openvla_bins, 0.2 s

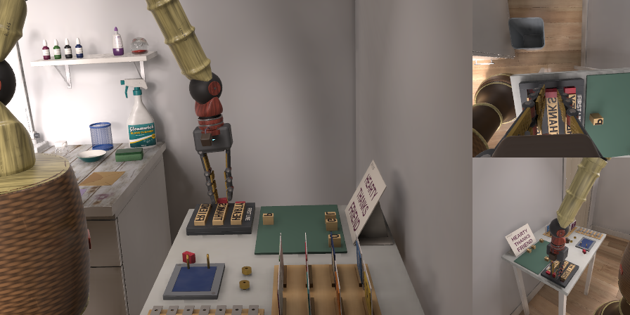R -38 93 1534, 13 96 26, 99 -10 -13, 26. Base. Camera 550, -6 -96 -27

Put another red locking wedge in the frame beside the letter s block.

129 131 129 127 127 131 45 128 128 128
